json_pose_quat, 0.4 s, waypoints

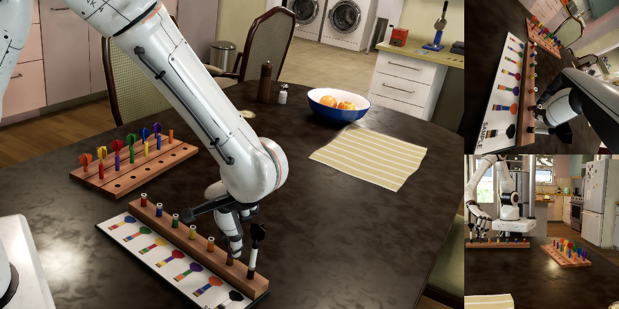R 539 -31 81, 25 -4 -97, 17 98 0, 2, tips 22 48 177, 23 77 179, 9 64 89, -14 61 79, -31 60 72. Camera 102 -638 659, 50 74 -45, 85 -51 11
{"arm": {"position": [0.539, -0.031, 0.081], "rotation": [0.128, 0.086, 0.988, -0.011], "gripper": 0.002, "thumb": [0.022, 0.048, 0.177], "index": [0.023, 0.077, 0.179], "middle": [0.009, 0.064, 0.089], "ring": [-0.014, 0.061, 0.079], "little": [-0.031, 0.060, 0.072]}}

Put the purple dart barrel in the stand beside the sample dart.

{"arm": {"position": [0.539, -0.032, 0.073], "gripper": 0.000, "thumb": [0.023, 0.057, 0.175], "index": [0.025, 0.068, 0.176], "little": [-0.030, 0.059, 0.073]}}
